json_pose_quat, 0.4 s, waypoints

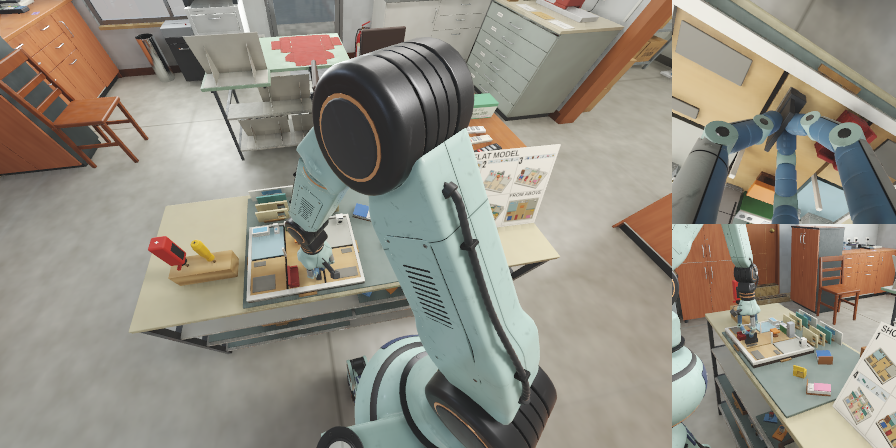R 336 204 94, 0 -4 -100, -1 100 -4, 2, tips 0 -10 147, 6 6 145, -5 6 145. Base. Camera 39 198 774, 55 -9 -83, -17 -99 0
{"arm": {"position": [0.336, 0.204, 0.094], "rotation": [0.001, -0.004, 1.000, -0.020], "gripper": 0.002, "thumb": [0.000, -0.010, 0.147], "index": [0.006, 0.006, 0.145], "middle": [-0.005, 0.006, 0.145]}, "base": [0.000, 0.000, 0.000]}

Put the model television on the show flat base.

{"arm": {"position": [0.335, 0.203, 0.086], "rotation": [-0.002, 0.001, 0.999, -0.037], "gripper": 0.000, "thumb": [0.000, 0.003, 0.140], "index": [-0.004, -0.002, 0.138], "middle": [0.005, -0.002, 0.138]}}
